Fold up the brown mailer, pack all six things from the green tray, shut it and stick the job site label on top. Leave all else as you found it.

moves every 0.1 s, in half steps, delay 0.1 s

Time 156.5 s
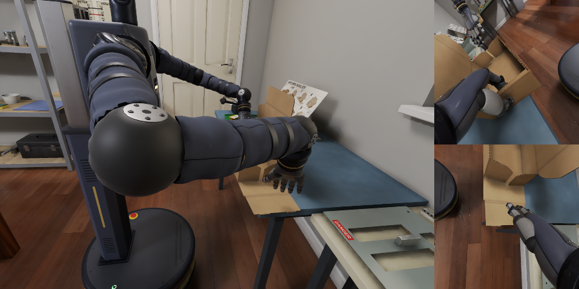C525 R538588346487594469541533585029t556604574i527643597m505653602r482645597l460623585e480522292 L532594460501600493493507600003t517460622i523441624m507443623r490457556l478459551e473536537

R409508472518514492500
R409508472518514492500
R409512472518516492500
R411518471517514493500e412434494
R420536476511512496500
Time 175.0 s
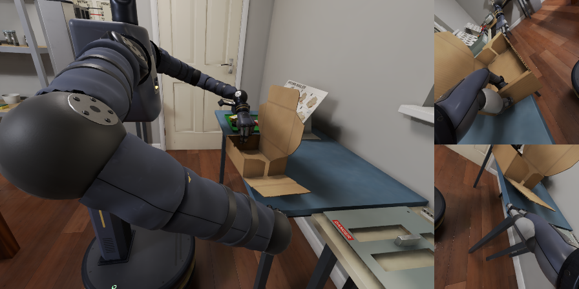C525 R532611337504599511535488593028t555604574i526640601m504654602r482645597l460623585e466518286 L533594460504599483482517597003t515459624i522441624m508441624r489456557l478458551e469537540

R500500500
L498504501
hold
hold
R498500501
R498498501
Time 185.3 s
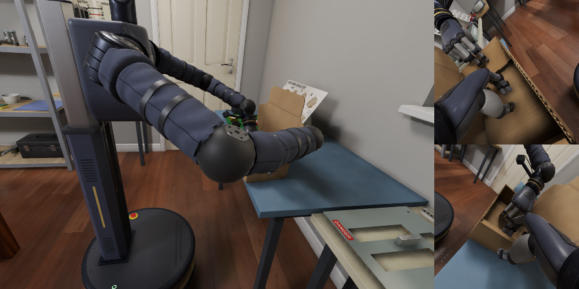C525 R549592398495598518473482595036t515526625i524576626m506577626r490540566l479539560e504536317 L537602434501600496480504598022t515471624i524434625m506434625r490460566l478461560e487540521

R504506495498500501500t500505500m500499500
Rt500504500i499499500
Rt500504500 Lt496502501
Rt500504500
Rt500504500i500499500
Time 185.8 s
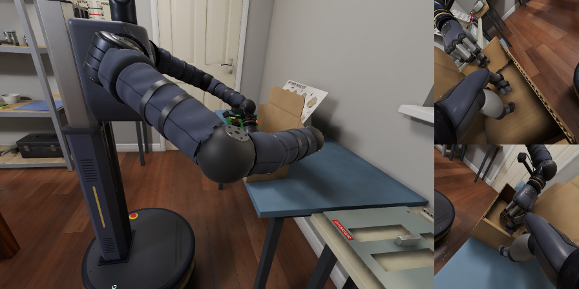C525 R549592398495598517473482595030t515532625i524577626m506577626r490540566l479539560e504536317 L537602434501600496480504598022t515472624i524434625m506434625r490460566l478461560e487540521

Rt500504500
Rt500504500m500499500
Rt500504500i500499500
Rt500504500
Rt500504500 Lt496503500
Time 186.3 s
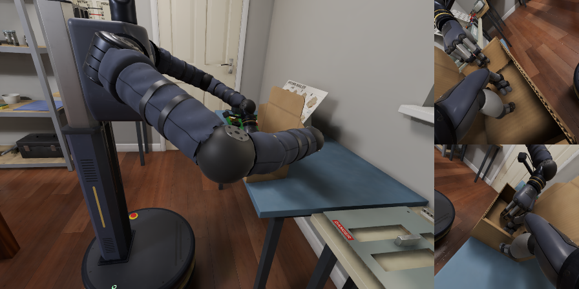C525 R549592398495598517473482595025t515538625i524578626m506578626r490540566l479539560e504536317 L537602434501600496480504598022t515472625i524434625m506434625r490460566l478461560e487540521

Rt500504500
R504504498t501509496i500494499m500494498r500500499
Rt503523489i499486498m500486496r500500497l501501498 Lt497502501
Rt505536479i498478495m499479493
Rt505536478i498479495m499480493r500500497l501500497
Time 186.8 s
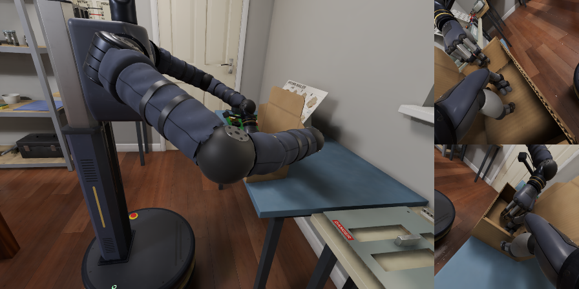C525 R549593397495599517473483595015t515543623i524573625m507573625r490540565l479539558e504536317 L537602434501600496480504598023t515472624i524434625m506434625r490460566l478461560e487540521

Ri498482495m499483494r500500497l500500497
Rt505533480r500500497
Rr500500497l500500498
Rr500500497l501501498
hold
Rr500501497l500501498
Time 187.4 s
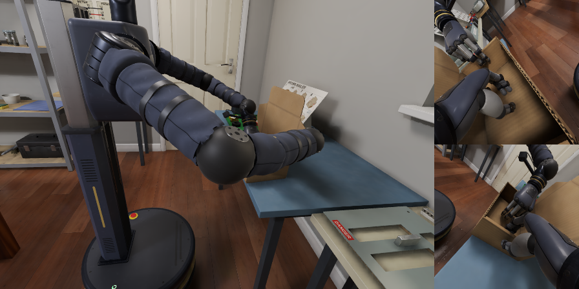C525 R549593397495599517473483595011t515545623i523571625m506571624r490540559l479540554e504536317 L537602434501600496480504598023t515472625i524434625m506434625r490460566l478461560e487540521

hold
R502500504497500499500t505529484i499485496m500486496l500500498
R501500506484500495500t503522489i499489497m500490497r499501498l500501498e514478504
R500500509470500491500t502515494i500493499m500494499 Lt497501500
R501502511465500490500t501511496i500496499m500497499
R500504509465500490500t501508497i500498500m500499500r500502500
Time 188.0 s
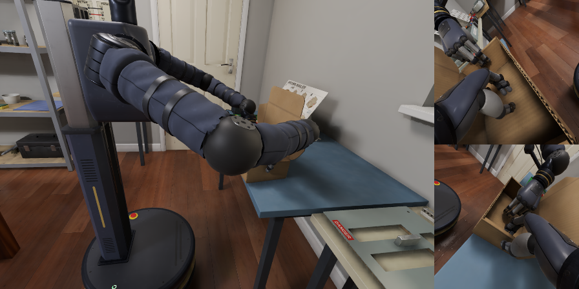C525 R549592398501600499473502596013t515542624i523571625m506571624r490542556l478542551e508530319 L537602434501600496480504598023t515472624i524434625m506434625r490460566l478461560e487540521

R502506508463500491500t501507498i500501500m500501501r500502500
R501510506463500491500t500506498m500502501
R501512506466500492500t500505498
R501516506470500491500i500500501r500500501l500500501
R502526504479500495500t500505498m500499500r500499501
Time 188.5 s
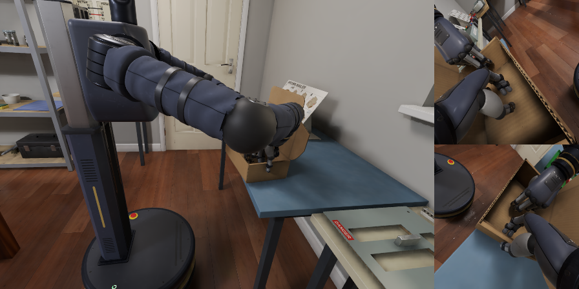C525 R549592399509595471474530592019t515539625i524573625m506574625r490543556l478542551e513526325 L537602434501600496480504598022t515472624i524434625m506434625r490460566l478461560e487540521

R504530500490500499500m500499500r500499502l501499502 Lt498502501
R504526498i500499499
Rr500499502l501499502
Rt501508498
Ri500499500
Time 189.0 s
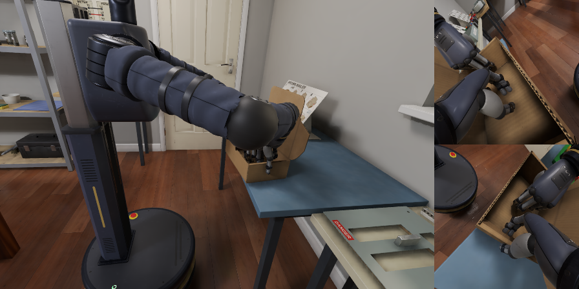C525 R549595399510593466474536590024t515537625i524575625m506576625r490542559l479540553e515526328 L537602434501600496480504598022t515472624i524434625m506434625r490460566l478461560e487540521

Rt502515496i500497500m500495500r500500501l500500501
Rt503527489i499490499m499489498
Rt505540479i498483496m499482495r500500499 Lt499501501
Rt506542476i498480496m499479494r500501498l500501498
Rr500501497
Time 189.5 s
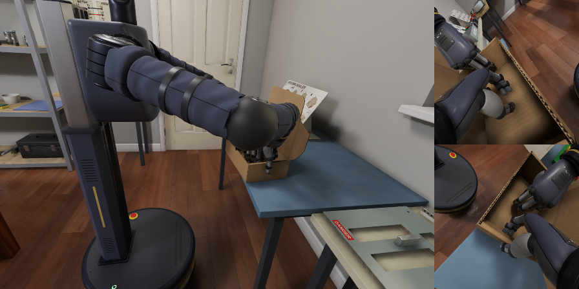C525 R549595399510594466474535590020t515540624i524574625m506575625r490542559l478540554e515526328 L537602434501600496481504598022t515472624i524434625m506434625r490460566l478461560e487540521

Ri498483496
Rt506534479i499489497r500500499l500501499
hold
Rl500500499
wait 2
R500516504
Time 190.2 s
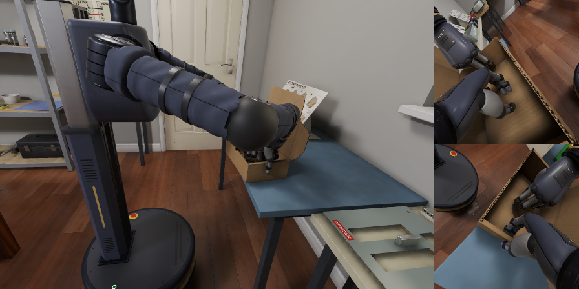C525 R549595398511593465475536590005t515545623i523565624m506566623r490543556l478542551e515526328 L537602434501600496481504598023t515472625i524434625m506434625r490460566l478461560e487540521

R500518504
hold
hold
Lt499500500
R500518504
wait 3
R502506504506500503500t504529483i499493497m500493497r500500499
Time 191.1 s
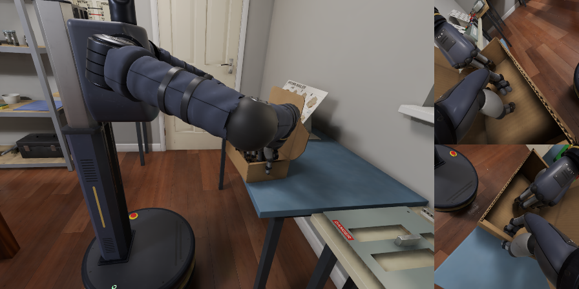C525 R549595398511593465475536590005t515545623i523565624m506565623r490543556l478541551e515526328 L537602434501600496481504598023t515472624i524434625m506434625r490460566l478461560e487540521

R501498502516500507500t504526486i499495498m500495498
R502494499524500510500t503522489i499496499m500496499
R502494499528502510500t503520490i499497499m500498499e480510472
R502494499530502509500t503519491
R503494496533502509500i500499500m500500499
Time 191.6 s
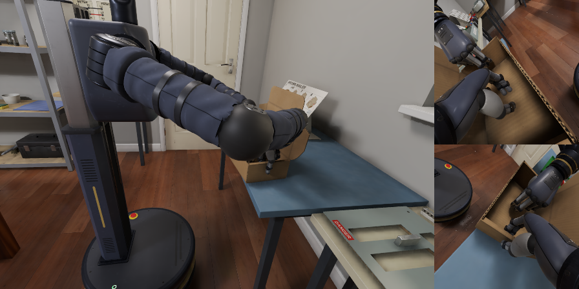C525 R549594398504599485473515595006t515544623i522564623m506565622r490544556l478541551e510529322 L537602434501600496480504598022t516472624i524434625m506434625r490460566l478461560e487540521

R504494495534502511500t502519491i500501500m500501500
R504494495531500510500
R504496495531500510500t502520492i500497500m500497500
R505496497530502509500t502518493i500495499 Lt497500501
R504496500519502505500t502516494
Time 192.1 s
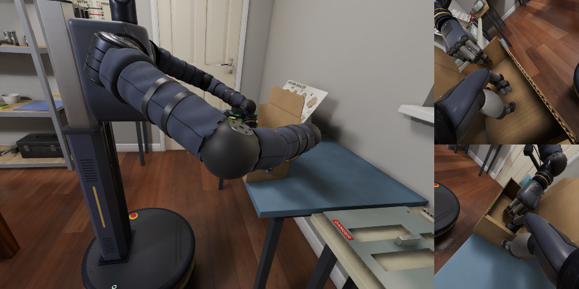C525 R549593397497599511473488595005t515546623i523567624m506567623r490543556l478541551e505534317 L537602434501600496480504598022t516472624i524434625m506434625r490460566l478461560e487540521

R504496503t502517493i500494498m499494498
Rt502516493
Lt497500500
hold
Ri499495499m500494498
L496522502t497503500i500497500m500497500
L496502502t497504500
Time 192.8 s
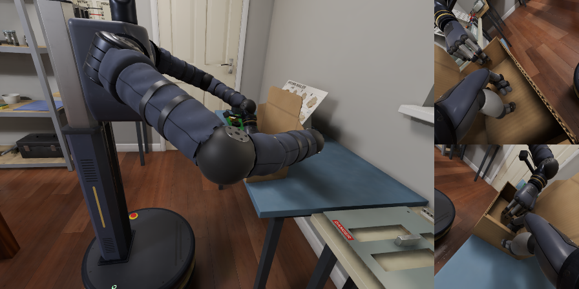C525 R549593397496599516474483595005t515546623i523566624m506567624r490543555l478541551e504535316 L537602434501600496480504598023t516472625i524434625m506434625r490460566l478461560e487540521

L497478504
L500442512497496499500t499504500
L498414522497492499500t501501500e494454535
Re502494499 L495408532497490499500t501499500
L492420543496492500500
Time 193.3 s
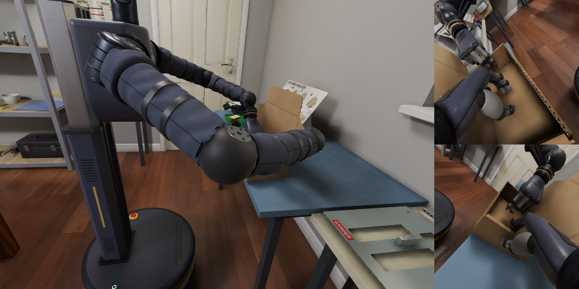C525 R550593397496598517473483595005t515547623i523567625m506567624r490543555l478541551e504535316 L537591436501600495478505597030t513476624i524431625m506432625r490460566l478461560e486534525

L488450561492494498500t501499500
L484480578487498498500
L481504581487500498500
L484520570489500497500
L489536543492500498500
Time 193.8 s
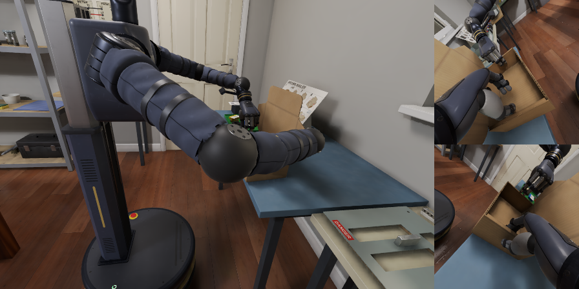C525 R550593397496598517473483595005t515547623i523567625m506567624r490543555l478541551e504535316 L533580453503599487473514595028t515475625i524431625m506431625r490460566l478461560e473530540

Rt501515494i500493498m500492497 L495548516
L499554503
L500550500e502516492
L498532501
hold
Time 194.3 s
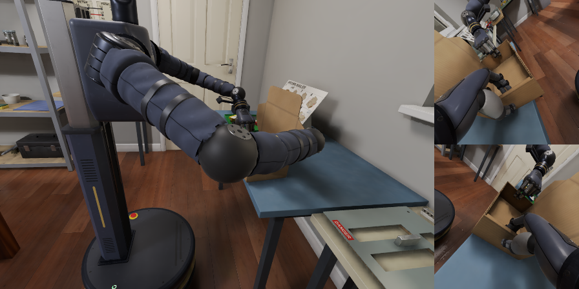C525 R550593397496598517473483595005t515547623i524567625m506567624r490543555l478541551e504535316 L532593459504598483474517595028t515475625i524431625m506431625r490460566l478461560e467536541

hold
hold
hold
R498502505 Lt500495500i500503500m500504500
R496502509t501513495i499494499m499493497 L501502502i500504500m500505500
R496502509t501512495i499495499 Lt500495500i500504500m500505500
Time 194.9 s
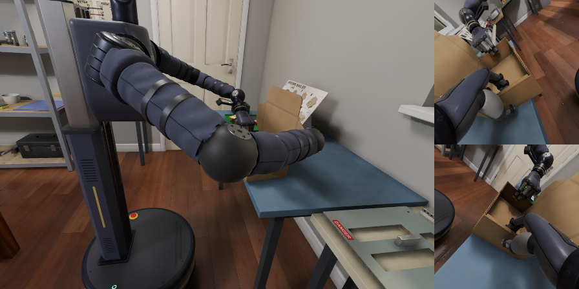C525 R550593398496598517474483595005t515547623i524567625m506567624r490543555l478541551e504535316 L532593459504598483474517595027t515474625i524432625m506432625r490460566l478461560e467536541

R499500503t501511496m500494498 Lt500495500i500504500m500505500
Lt500500499i500504500m500505500
L499500498t500500499i500504500m500505500
Rt501511496i500496499 Lt500501500i500504500m500505500
Rt501510496 Li500504500m500505500
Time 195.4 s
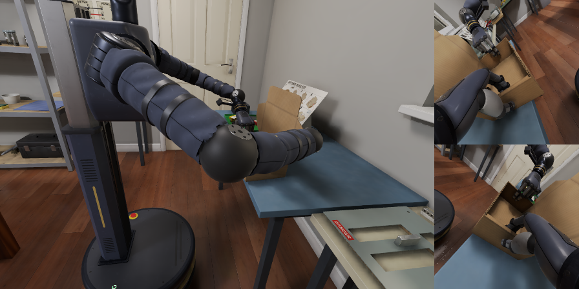C525 R549593399496598517473483595005t515547624i523567625m506567624r490543555l478541551e504535317 L532593459504598483474517595016t515471624i524438625m506440625r490460566l478461560e467536541

Li500504500m500505500
Li500505500m500505500
Li500505500m500505500
Li500505500
Lt500497499m500501499
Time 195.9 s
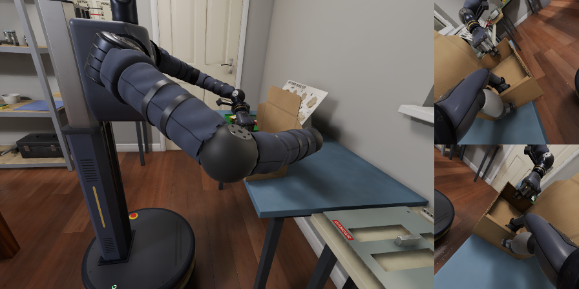C525 R549593399496598517473483595005t515547624i524567625m506567624r490543555l478541551e504535317 L532593459504598483474517595010t515471625i524445625m506447626r490460566l478461560e467536541

Lt501491498i499501499m500503498l500500499
L498500501t501486497i499503498m500505497r500500497l501500497
L498500501t502484495i499504497m499507496
R497498499 L498500501i499505498r500500497
Lt501485496i499506498m499509496r500500497l501500498
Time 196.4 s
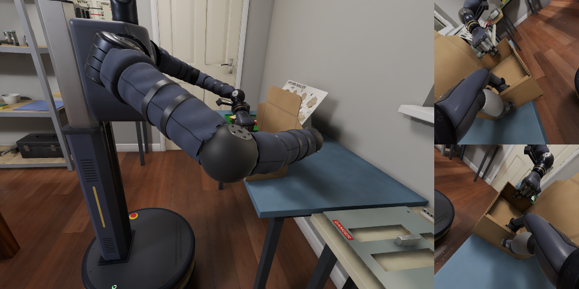C525 R549593399496599517473483595005t515547624i524567625m506567624r490543555l478541551e504535317 L532594459504599483474517595005t515468624i523447625m507448625r490460564l479461557e467536541

R500500500 Lt501486496r500500497l501500498
Ll500500498
R501494506 L504492507r500500497l500500498
R501480518501502502500 L508480518500502500500
R504478537500504500500 L513478536500504500500r500499497l500499498
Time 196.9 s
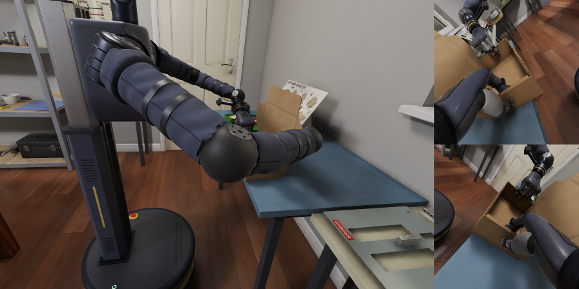C525 R549592400495598517474483595005t515547624i524568625m507567624r490543555l478541551e505534317 L532592460504599483474517595005t515468624i524448625m507448626r491460559l479461554e467535542

R506488556500506500500 L520488557500506500500
R508496569500506500500 L524498572498508501500
R509498570500508500500e527500540 L525500573498508501500r499499499l500499499
R507500571502508499500e525498541 L525500573500506500500
R506500570502508499500 L526500572502508499500
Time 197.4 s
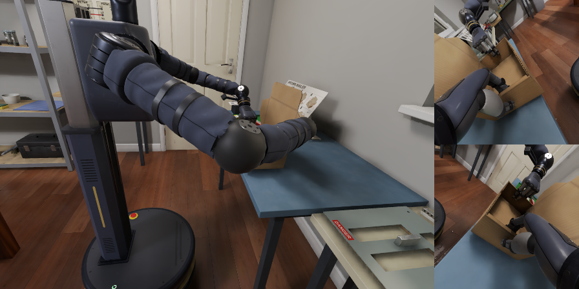C525 R552590416496598517480483596005t516547624i524567625m507567624r490543555l478541551e511535327 L538590477503598482480518596005t515468624i524448625m507448626r490459557l479459552e465535543

R506498570500508500500 L526500572500508500500i499505498r500498499l500499499
R509500570500508500500 L525502571500508500500e515494494
R507508558 L521508559
R501518536502504499500 L513518536500504500500
R500520516 L504520516
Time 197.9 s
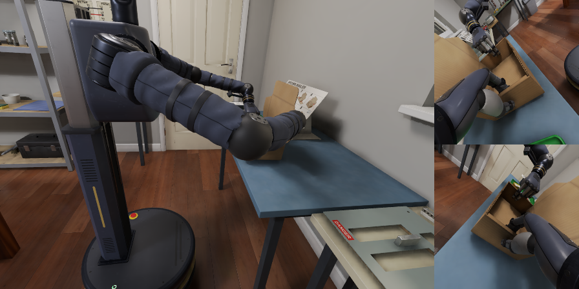C525 R553590432496598517485483597005t516547624i524567625m506567624r490543555l478541551e516536338 L544591495502598482485518597005t515468624i524448625m507448626r490457556l478458551e468534542

hold
hold
hold
hold
R500496500t501505498i500498499m500497498 L500498500t500493498i499502499m499505498
R500494500t499500500i499500500m500499500 Lt500501500i500501500m500501500
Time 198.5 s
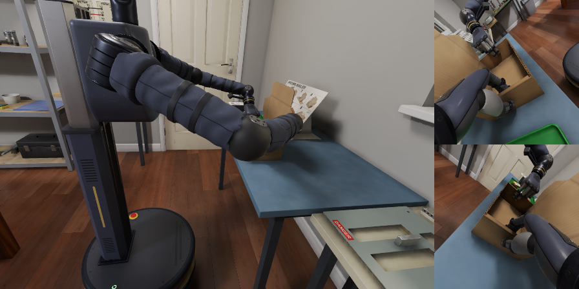C525 R554593434497598518486482597005t515547624i524567625m507567624r490543555l478541551e516538340 L545594497502598482486518597005t515468624i524448625m507448626r490457556l478458551e468535541

Rt500498500i500502500m500502500 L500498500t500501500i500498500m500498500
R500498500t500497500i500503500m500503500 L500498500t500502500i500497500m500497500
Rt500496500i500504500m500504500 Lt500503500i500496500m500496500
R500496500t500487500i500508500m500508500r500499502l500500501 L500496500t500507499i500490500m500489499r500501502l500501501
R500478500t500474501i500515501m500515501r500498506l501497503 L500478500t500514500i500482501m500480500r500503503l500500503
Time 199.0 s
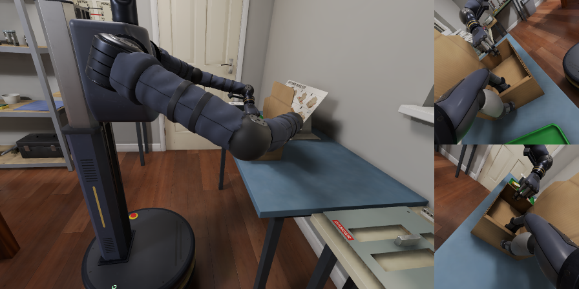C525 R554592434497598518486482597013t515543624i523571625m507571624r490543555l478541551e516537340 L545593497502598482486518597012t515472625i524444625m507445626r490457556l478458551e468535541

R500458500t500476500i500512500m500511500r500499504l501498505 L500458500t500514500i500480501m500479500r500502506l500501504
R499448498t500483500i500505500m500505500r500497504l501499503e506470490 L499448498t500508500r500501504l501503504
R496448497497504499500i500497500m500498500r500499505l501500502e507464487 L496448500503496501500t500502500i500493500r500500503l501502505
R487450493496514500500i500495500m500495500l500500502e503462476 L486448503505486502500r500500502
R478450489494524501500i500495500 L475450505505478502500r500500502
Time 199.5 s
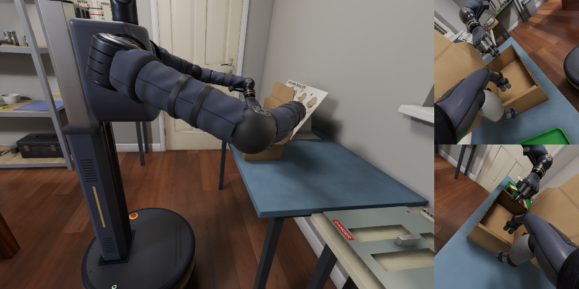C525 R553582434498598517487483598050t515517624i523583625m507582625r490540562l479539555e517531337 L545583497502599483485517597047t515485624i524423626m507423626r490460562l479461556e467531543

R471452484494530501500m500497500r500500502l500500502 L468454504507470501500r500500502l500500502
R466460480492532502500 L465460503508466502500r500500502
R468468472492534502500r500500501l501500502 L466464501506466503500r500500502
R473472464494534501500 L469468497506466503500r500500502
R476478452496532502500l500500502 L470472491505466502500
